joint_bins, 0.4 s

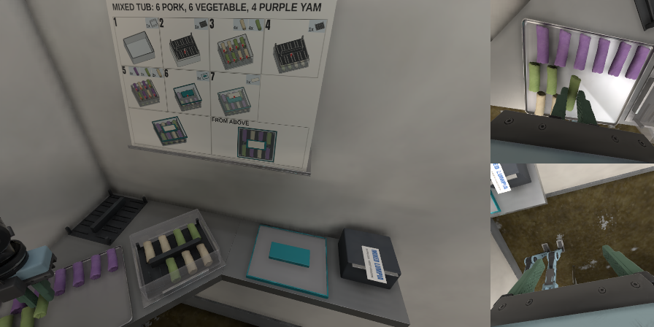R joints 9 113 9 134 105 -72 46, 328 -362 1023, 0 0 -100, 0 -100 0, 110. L joints 78 100 -83 120 82 -66 63, 291 507 871, -1 0 -100, 66 -75 0, 18. Torso joints 455. Base. Head 14 35. Camera 170 21 1387, 80 20 -57, 24 -97 0

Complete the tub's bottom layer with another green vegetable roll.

128 128 128 128 128 128 128 255 136 96 154 141 127 89 174 40 128 128 128 128 128 128
